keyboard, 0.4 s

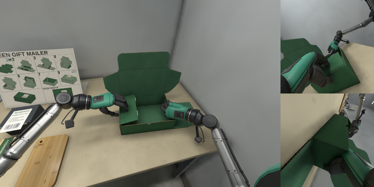R 151 449 393, -8 40 91, -100 1 -10, 0, tips 14 39 125, 23 52 126, 6 52 124, -10 43 56, -22 42 51. L -84 408 318, 54 83 14, -81 56 -19, 37, tips 15 -21 125, 21 -73 125, 4 -72 125, -13 -74 122, -27 -75 109. Base. Head -10 38. Camera 504, 1 68 74, 100 -1 0

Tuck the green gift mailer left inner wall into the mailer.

L> d4 f28 w2 k6 e2 j13 middle 0 -1 0
